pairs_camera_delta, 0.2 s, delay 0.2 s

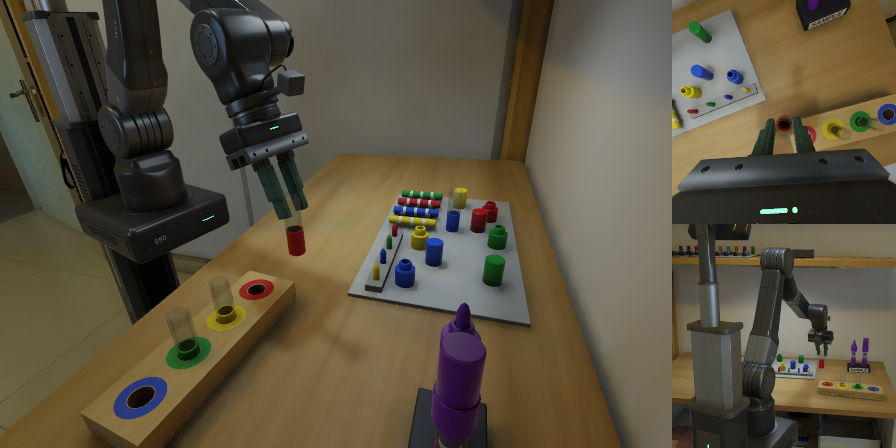R -63 -26 515, 33 92 23, -59 39 -71, 25. Base. Camera 370, -5 -90 -44

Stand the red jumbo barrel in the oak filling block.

position x=-63 y=+35 z=+4 rotation rx=+0.0 ry=-0.1 rz=+0.3 grip=-5 | base forward=+0 left=+0 turn_left=+0.0
